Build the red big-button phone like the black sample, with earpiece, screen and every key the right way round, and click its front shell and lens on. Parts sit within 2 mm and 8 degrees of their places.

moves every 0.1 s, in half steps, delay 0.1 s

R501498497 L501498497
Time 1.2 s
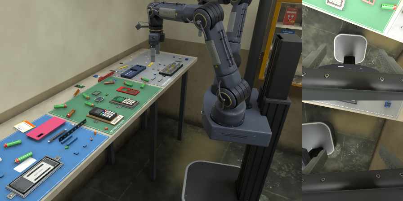C529 R584608677500600500522500598110e621541608 L505608555500600500522500598110e554545494

B501502499
B504508497
L502500496 B509517494
R500496493 B513525491
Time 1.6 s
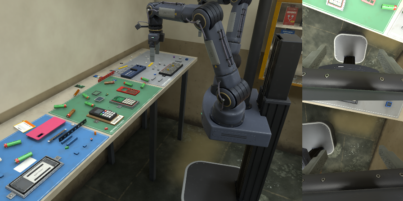C529 R584608675500600500523500597110e620541607 L504608555500600500523500597110e553545493

B517533488
R501498497 B521539485
B525545482
B527550480
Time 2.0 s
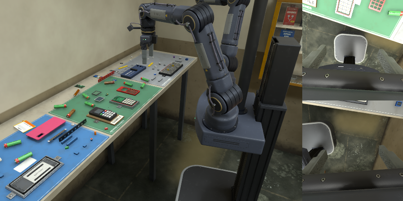C529 R578608663500600500526500596110e613541595 L494608546500600500526500596110e542545484

B529555479
B532559478
B533560477
B533561476
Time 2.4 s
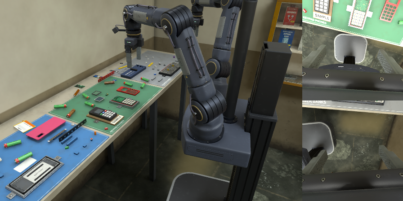C529 R568608645500600500532500595110e600541575 L477608533500600500532500595110e521545469

B534563476
B533562477
B531558478
B530557478
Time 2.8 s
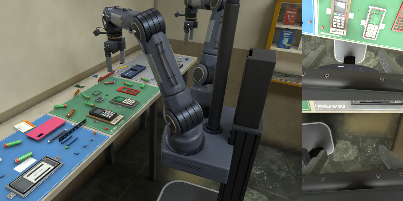C529 R556608626500600500539500592110e583541554 L457608520500600500539500592110e497545453

B527551480
B524545483
B521539485
B518533487
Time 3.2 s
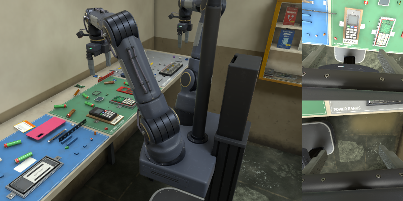C529 R546608611500600500544500590110e568541537 L441608511500600500544500590110e477545442

B514526490
B509517494
B504509497
hold
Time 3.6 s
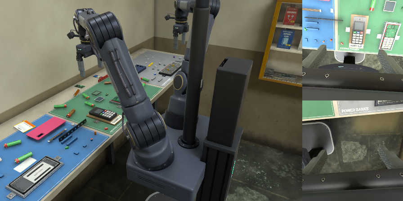C529 R541608604500600500546500589110e559541528 L433608507500600500546500589110e465545436

hold
hold
hold
hold
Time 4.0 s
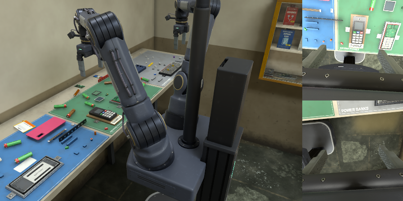C529 R541608604500600500546500589110e559541528 L434608507500600500546500589110e465545436

hold
hold
R486504490500500500460 L500498478500496500500
R468512481500500500460 L495498455500490500500
R440524469500500500460 L491498416500486500500
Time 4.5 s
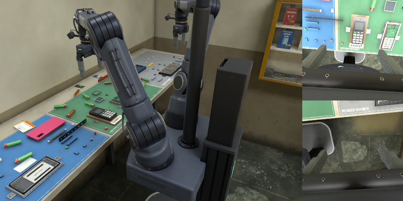C529 R540608604500600500547500589110e559541528 L433608506500600500546500589110e465545434

R416534458 L488500387500484500500
R399540453500500500463 L487500371500482500500
R396544450 L487498368500482500500
R392546448 L486498364500482500500
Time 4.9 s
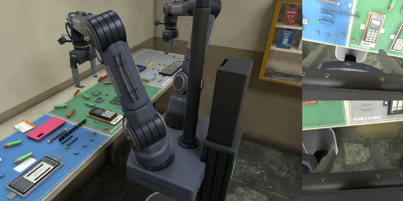C529 R523615596500600500547500588066e559542528 L431608485500600500535500594110e469541417

R393544450501500502500 L488498365500482500500
R393544450 L489498364500482500500
R393544450 L491498363499482498500
R392544448 L493500362497482499500
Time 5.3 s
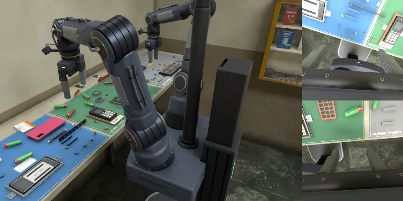C529 R500625586501600500547500588058e554543535 L428608456500600501522499598110e479542397

R394544452 L494500364498482501500
R391546451 L495498362500482500500
R390544449 L498498363500482500500
R394544452 L505498366497482499500
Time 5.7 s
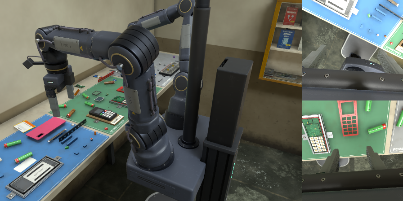C529 R477635576501600500547500588058e541546544 L426608427500600501509499600110e491545384

R393546450 L511498364497480499500
R394544452 L520498367498482501500e553520471
R393546450 L529500369500482500500e554522470
R395548453 L531500379500486500500
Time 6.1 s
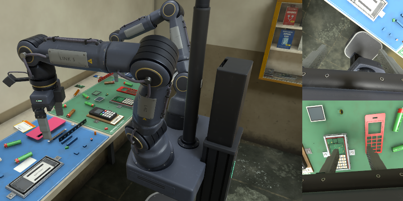C529 R453645565500600500547500588058e521552550 L428608399500600500495500600110e503548377

R399552455 L528498396497490499500
R416560463 L519496426497494499500
R437560473 L511498456
R465550485 L506498481
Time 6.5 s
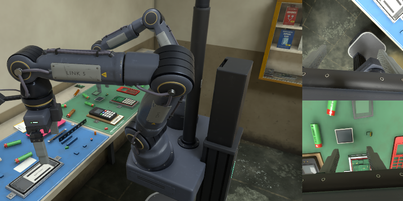C529 R432657555501600500547500588058e501561550 L433608377500600501487499599110e511552374

R488534496 L505498494
R501514502
hold
L501498502
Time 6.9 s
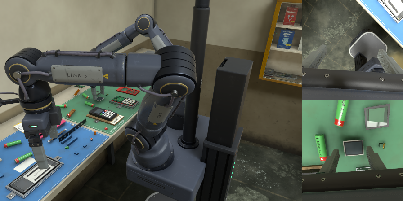C529 R427665554500600500547500588058e494566550 L434608374500600500487500599110e512552374

hold
hold
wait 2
R506498501 L506498501
hold
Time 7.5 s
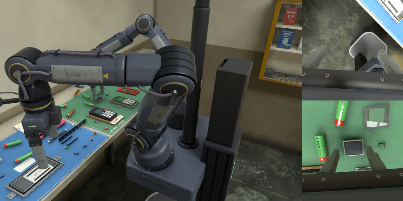C529 R427665554500600500547500588058e495566550 L433608374500600500487500599110e512552374

R503498501
hold
hold
R501508502
R502518503
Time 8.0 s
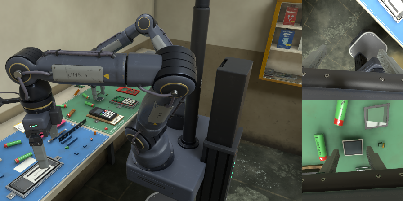C529 R427665554500600500547500588058e495566550 L434608375500600500487500599110e512552374

R502522503
R501518502
hold
hold
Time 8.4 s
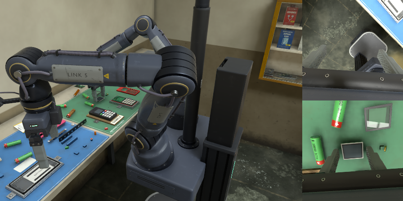C529 R427669554500600500547500589058e493568550 L434608375500600500487500599110e512552374

R503498501
hold
hold
hold
R502500499
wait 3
R503498501500500500497
R503498501500500500497
hold
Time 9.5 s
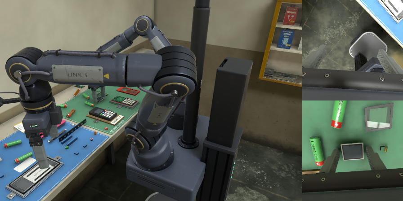C529 R427669554500600500547500588058e493568550 L434608375500600500487500599110e512552374

R501500502500500500497
R501500502500500500497
hold
R502498499500500500497
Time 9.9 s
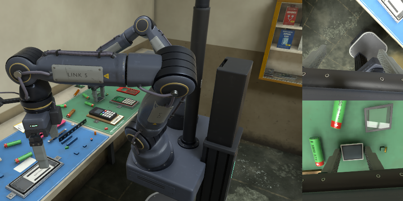C529 R427669554500600500547500588052e493568550 L434608375500600500487500599110e512552374

hold
R503498501500500500497
hold
R503500501500500500497
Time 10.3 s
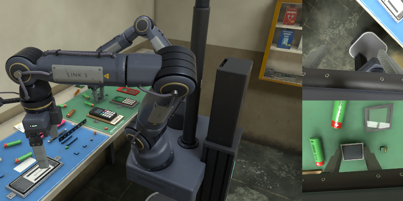C529 R427669554500600500547500588046e493568550 L434608375500600500487500599110e512552374

hold
R502490499501500502497
R503474498501500502497
R519454496500500500497
R547438494500500500497
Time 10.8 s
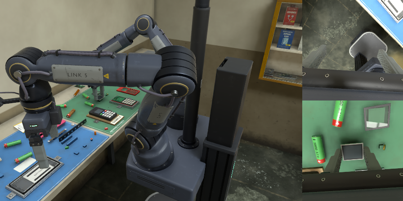C529 R428666554500600501547500588046e494567550 L434608375500600500487500599110e512552374

R580442489500500500497 L503498501
R606466485500500500497e589446499
R611496485499500498497
R597516486499500498497
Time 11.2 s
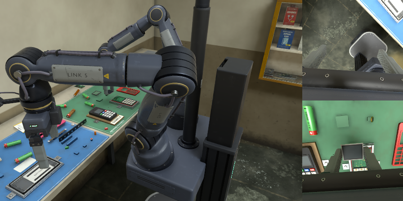C529 R446657551500600501547500588046e509556549 L434608374500600500487500599110e512552374

R566526491500500500497
R535528495500500500497
R513522498500500500497
R504510499499500498497
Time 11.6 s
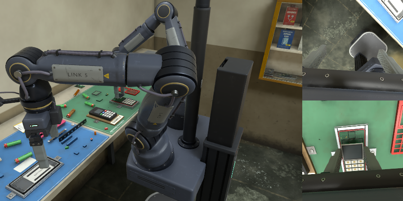C529 R457662549500600500547500589046e517552548 L434608375500600500487500599110e512552374

R503502501500500500497
R501500502500500500497
R500498500500500500497
R502498499500500500497
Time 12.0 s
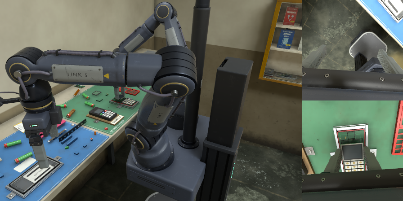C529 R457663550500600500547500588046e516553549 L434608375500600500487500599110e512552374

R500502500500500500497
R499510503500500500497
R499516503500500500497
R501514502500500500497
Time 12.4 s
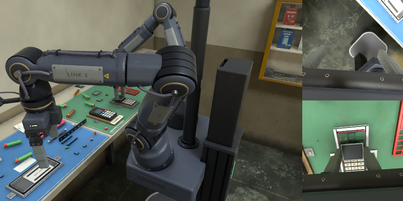C529 R457664550500600500547500589046e516553549 L434608375500600500487500599110e512552374

R503510501500500500497
R503504501500500500497
R502500499500500500497
hold
R500498500500500500497
R501498502500500500497
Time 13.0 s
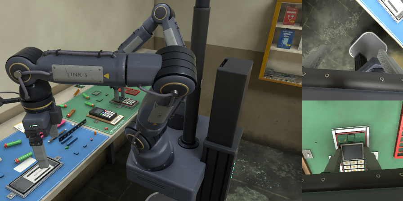C529 R457666550500600500547500588046e514554549 L434608375500600500487500599110e512552374

R503500501501500502510
R503500501501500502507
hold
hold
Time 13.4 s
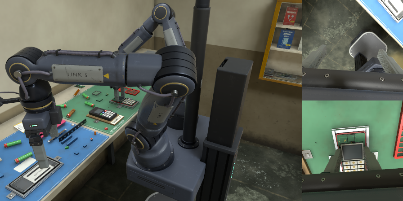C529 R457666550500600501547499588046e514554549 L434608375500600500487500599110e512552374

R502498499
hold
R502494499
R502488499
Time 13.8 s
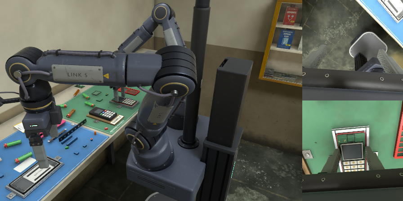C529 R457666550500600501547499588053e514554549 L434608375500600500487500599110e512552374

R498474504497512495500
R491460511492532488500
R477456526486554483500
R459466543479572480500
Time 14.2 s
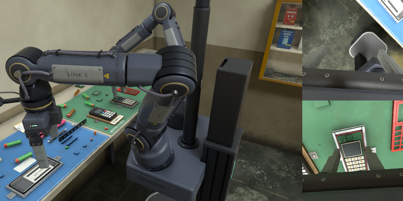C529 R455660551505600496560500580053e515553549 L434608375500600500487500599110e512552374

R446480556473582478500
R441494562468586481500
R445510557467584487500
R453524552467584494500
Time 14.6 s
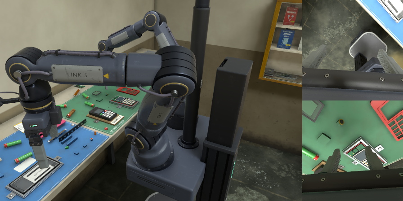C529 R444656563510595470595500532053e504563555 L434608375500600500487500599110e512552374

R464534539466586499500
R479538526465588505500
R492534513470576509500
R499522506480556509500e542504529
